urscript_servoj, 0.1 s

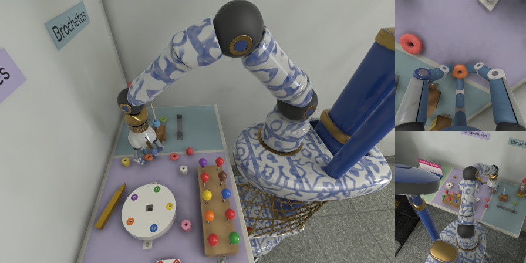R joints -20 42 -25 96 22 47 -18, 556 14 15, 0 0 -100, 100 5 0, 28, tips 0 -23 146, 19 11 146, -19 10 146. Torso joints 520. Base. Camera 398 449 576, -5 -70 -71, -100 6 0
servoj([-0.3425, 0.7248, -0.4373, 1.6742, 0.3921, 0.8271, -0.3173])
rq_move(204)
set_thumb([0.000, -0.023, 0.146])
set_index([0.019, 0.011, 0.146])
set_middle([-0.019, 0.010, 0.146])
set_torso([0.520])
set_base([0.000, 0.000, 0.0000])

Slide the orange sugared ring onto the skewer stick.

servoj([-0.3472, 0.7072, -0.4438, 1.6708, 0.3821, 0.8469, -0.3099])
rq_move(230)
set_thumb([0.000, -0.019, 0.145])
set_index([0.015, 0.009, 0.145])
set_middle([-0.015, 0.008, 0.145])
set_base([0.000, 0.000, 0.0005])
